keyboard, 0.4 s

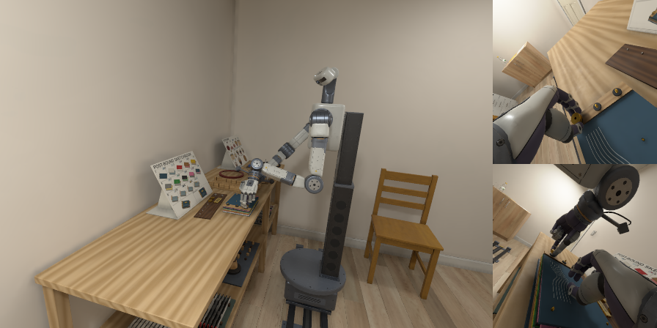R 25 540 1329, -32 75 -58, -36 -67 -65, 9, tips 15 37 122, 24 61 125, 7 61 125, -10 40 66, -21 39 59. L 26 532 1203, 0 100 -1, 34 1 94, 16, tips 14 -30 124, 23 -60 125, 6 -62 125, -10 -43 56, -22 -42 51. Base. Camera 590, 1 25 97, 100 -5 0

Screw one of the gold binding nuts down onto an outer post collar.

R> f1 z35 thumb -1 1 0 L> d1 f1 w1 e47 x15 index 0 -1 0
